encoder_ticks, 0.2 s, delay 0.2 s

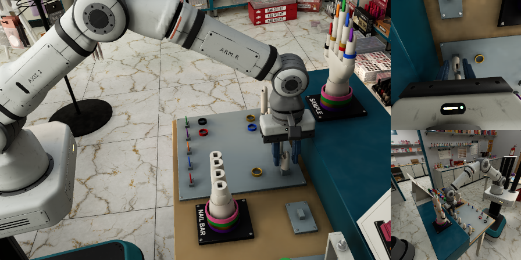R joints 15 50 73 0 57 84, 701 -168 44, 0 0 -100, -99 15 0, 32. Torso joints 421. Camera 430 -781 649, 9 79 -60, 97 -20 -12
2214,2612,2876,2047,2702,3001,32,421

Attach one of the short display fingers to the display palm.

2215,2616,2870,2048,2709,3000,12,421
